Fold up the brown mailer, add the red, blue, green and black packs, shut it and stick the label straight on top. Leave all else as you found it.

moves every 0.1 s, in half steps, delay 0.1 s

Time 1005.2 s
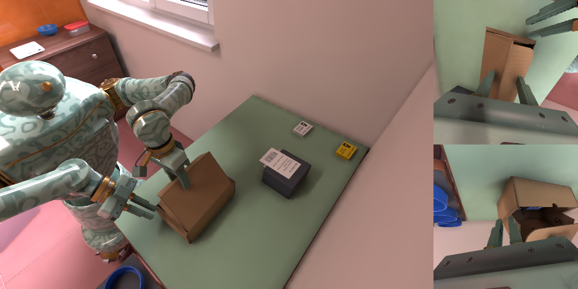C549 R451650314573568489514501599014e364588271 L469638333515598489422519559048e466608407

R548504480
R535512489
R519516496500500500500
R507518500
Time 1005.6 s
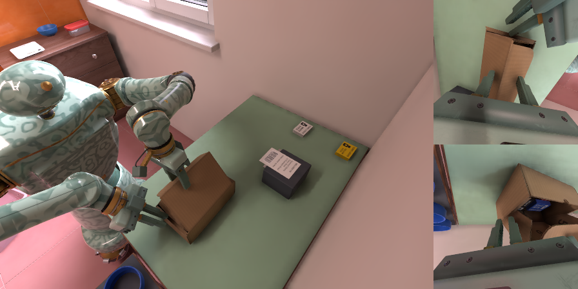C549 R459652310570571494509500600014e367591270 L469638333515598489422519559048e466608407

R503518502
hold
R500508500 L501500498
R500508500
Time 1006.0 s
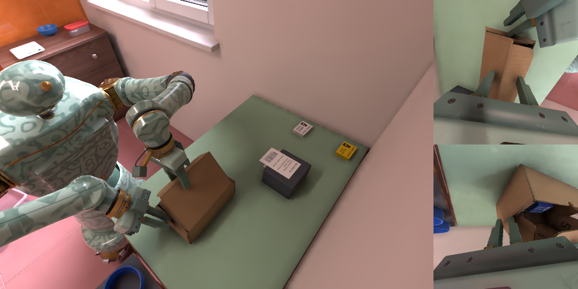C549 R459654310571570494509500600014e368592270 L469638333515598489422519559048e466608407

hold
L503504499
L508514498497504498500
L515528498494506494500
L514532500492504490500
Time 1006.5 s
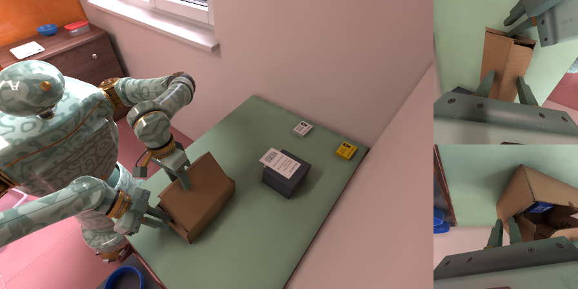C549 R459654310571570494509500600014e368593270 L470640333517598486423521561048e467611408

L509530501490502489500
L502528501490500489500
L501526503491500488500
L499526502493500489500
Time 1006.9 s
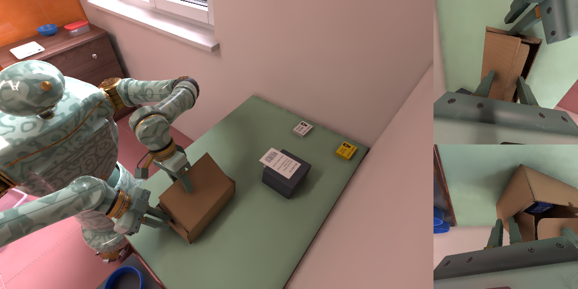C549 R459654310571570494509500600014e368593270 L471645333525595480426532559048e469616412

L498528503492500490504
L498528503
L498522503
L499520502504500505500
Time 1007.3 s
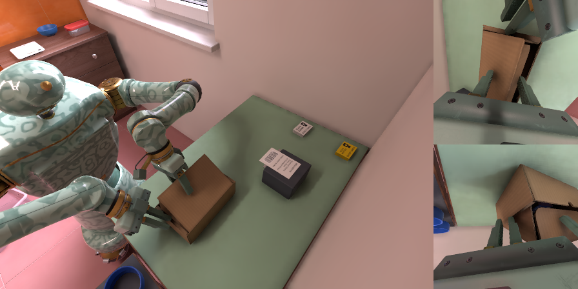C549 R459654310571570494509500600014e368593270 L470649334529593476428538558053e470620414

L498518503508500510500
L498514503510500511500
L497510505508498510500
L489510510504498505500e501506503
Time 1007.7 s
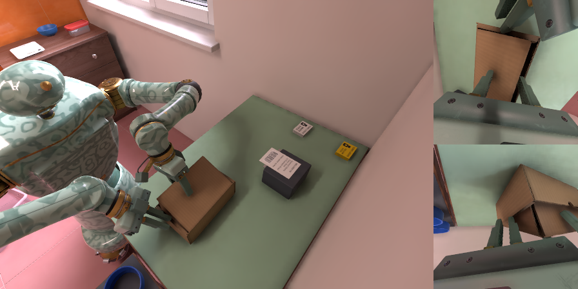C549 R459654310571570494509500600014e368593270 L469651335524595480426531560054e470620413

L481512516500500500510
L476514520499500497500
R498504499 L478516520498500496514
R492484497498500503500 L482520514
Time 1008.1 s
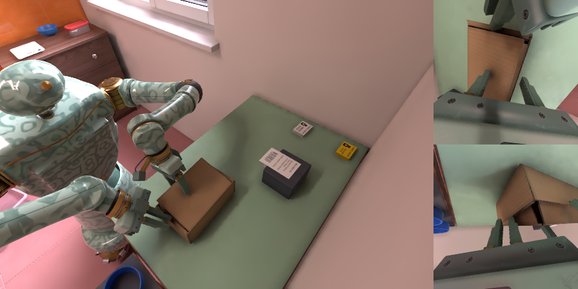C549 R460654310571570494509499600014e368592270 L465654338526594480426533559079e471621416

R479460496494500506500 L489522510498500499500
R450438490486500510500 L492522505498500499500
R420434485482500514500e443466493 L495520504
R407436482479500518500e440486479 L496514502
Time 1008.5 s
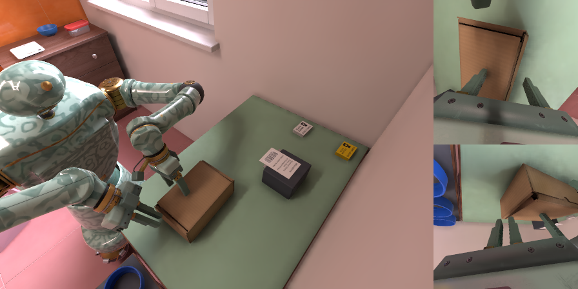C549 R450644308566574489508508599014e359585270 L463658339527594478427535559078e471624418

R411442480481500519500e448500477 L498512499
R429452486483498516500e457496485
R447466491488498511500e472498492
R473482495e487496499
